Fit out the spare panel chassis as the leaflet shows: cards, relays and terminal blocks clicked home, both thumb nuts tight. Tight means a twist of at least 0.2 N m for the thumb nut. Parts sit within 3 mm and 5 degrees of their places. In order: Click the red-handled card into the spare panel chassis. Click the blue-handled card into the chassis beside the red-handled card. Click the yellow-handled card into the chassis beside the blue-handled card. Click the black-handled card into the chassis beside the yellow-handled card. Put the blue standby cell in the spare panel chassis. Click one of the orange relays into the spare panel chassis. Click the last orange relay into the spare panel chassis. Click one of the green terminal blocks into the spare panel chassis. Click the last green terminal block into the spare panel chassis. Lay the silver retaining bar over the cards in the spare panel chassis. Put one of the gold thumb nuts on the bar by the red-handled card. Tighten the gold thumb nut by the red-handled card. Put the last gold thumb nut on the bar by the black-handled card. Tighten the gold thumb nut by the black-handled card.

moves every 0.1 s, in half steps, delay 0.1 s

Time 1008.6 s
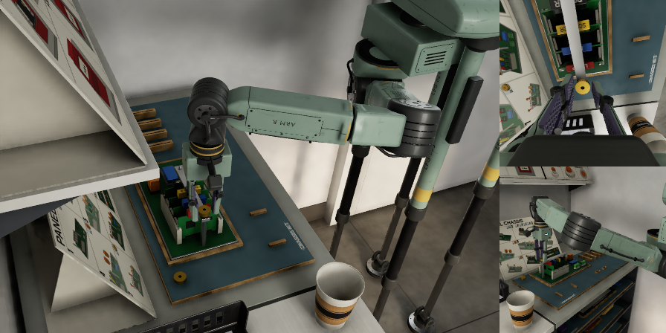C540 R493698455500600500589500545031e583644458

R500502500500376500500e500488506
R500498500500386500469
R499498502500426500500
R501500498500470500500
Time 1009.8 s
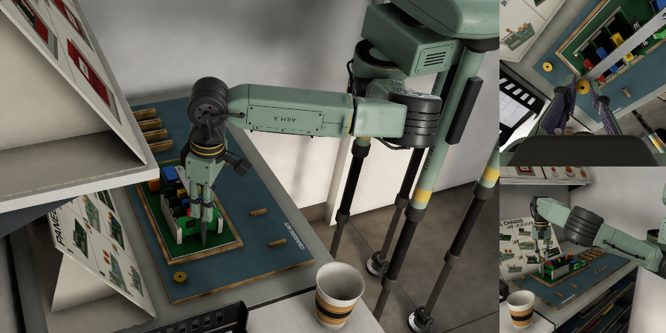C540 R493698455500600500531500595023e583641460

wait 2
R500502500500550500500
R500502500500600500500
R500502500500622500500
R500502500500622500500
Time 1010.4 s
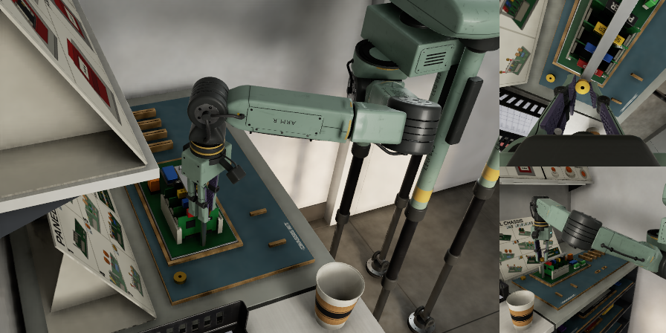C540 R493698455500600500577500564023e583645458

R500502500501626498500
R500502500501624498500
R500502500500624500500
R502502501500624500500e497536489
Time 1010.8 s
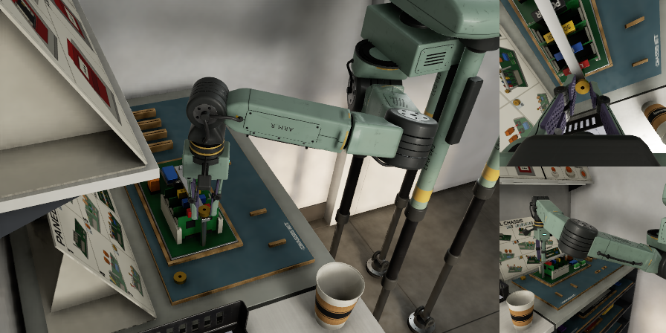C540 R493698455500600500599500489023e582649457

R501502498500622500500
R501502498502626501500e493520494
R501502498500624500500e500498500
R500502500500620500500
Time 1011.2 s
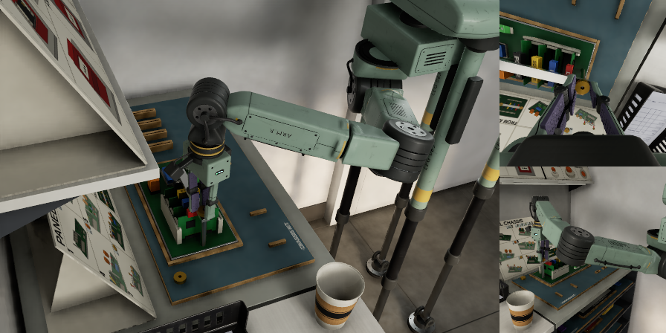C540 R493698455500600500553500415023e581655455

R501502498500622500500
R501502498500626500500e502498501
R501502498500624500500
R501502498500624500500e498504499
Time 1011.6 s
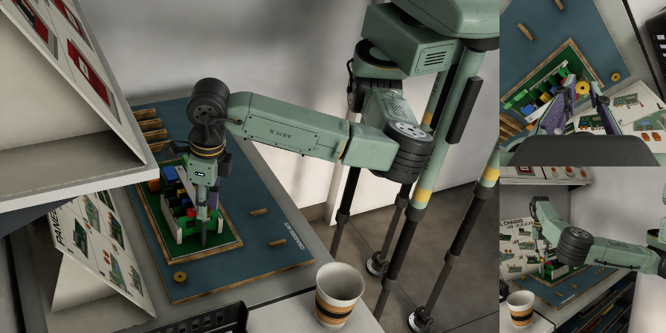C540 R493698455500600500467500405023e581655455

R500502500500624500500e499494502
R500502500498624499500e501490502
R501504498498624499500
R501502498500622500500e500500500
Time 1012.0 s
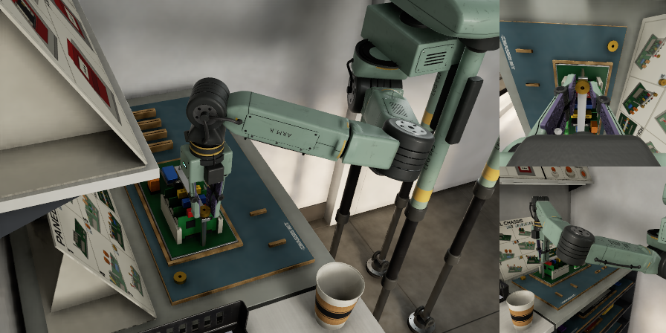C540 R493698455500600500406500465023e581655455

R501502498500624500500e499492502
R500504500500626500500
R500504500500624500500e502506499
R500504500500624500500e499492502
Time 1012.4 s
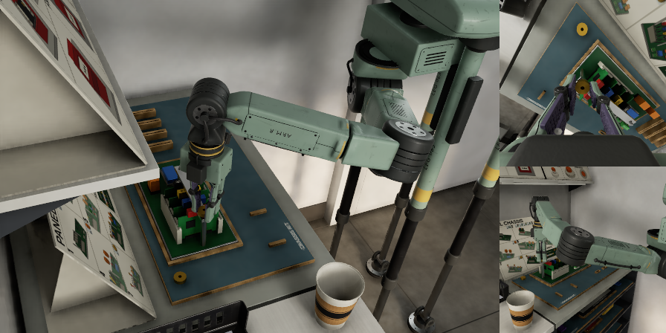C540 R493698455500600500415500553023e581655455

R500504500500620500500
R501504498500616500515
R500504500500574500508
R500502500
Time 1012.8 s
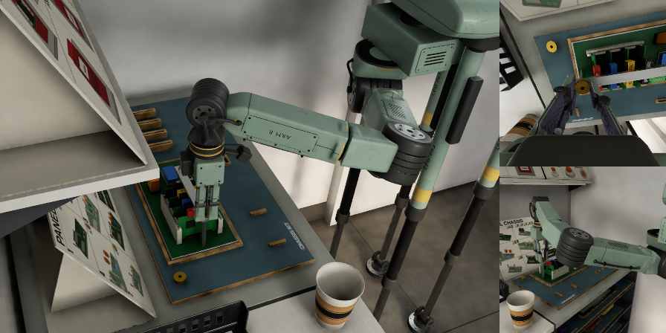C540 R493698455500600500482500598026e581656455

hold
R500498500500492500500
R500500500500450500500
R500500500500406500500
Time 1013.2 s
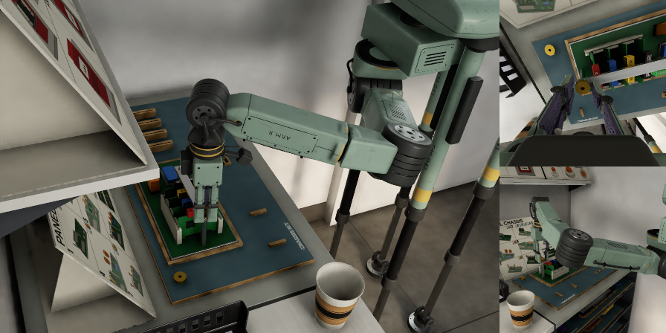C540 R493698455500600500481500598031e581657454

R500500500500382500500
R500500500500378500500
R500500500500374500500
R500500500500380500500e503464511
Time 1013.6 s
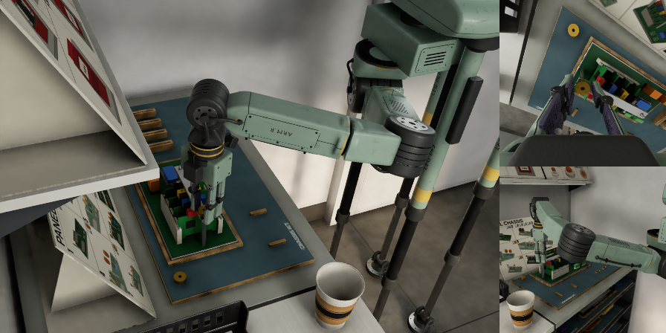C540 R493698455500600500409500541031e582651456

R498500499500376500500
R501500498500376500500
R501500498500378500500e503486505
R500500500500376500500e502498501
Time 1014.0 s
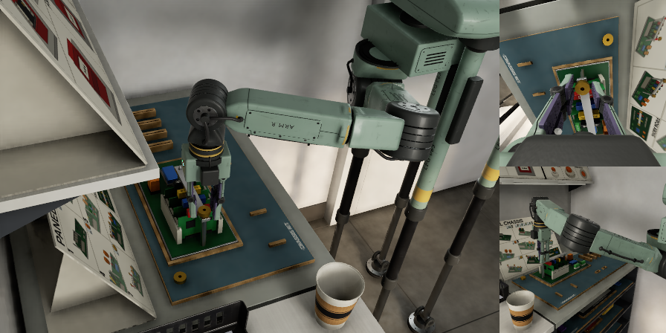C540 R493698455500600500406500465031e583646458

R500500500500376500500
R500500500500378500500e501504498
R502500501500378500500
R500502500500378500500e501510496
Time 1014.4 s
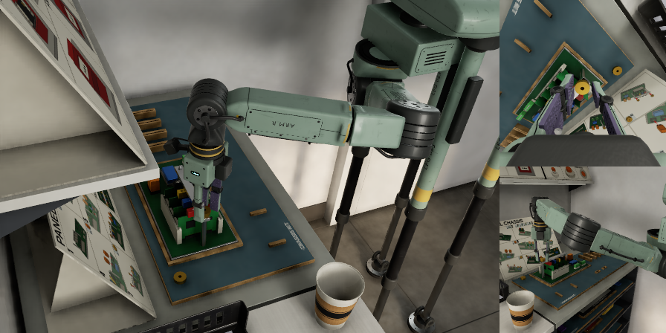C540 R493698455500600500470500405031e583645458

R501500498500378500500
R500500500500376500500e499498502
R502498501500380500500e500502500
R500500500500380500500
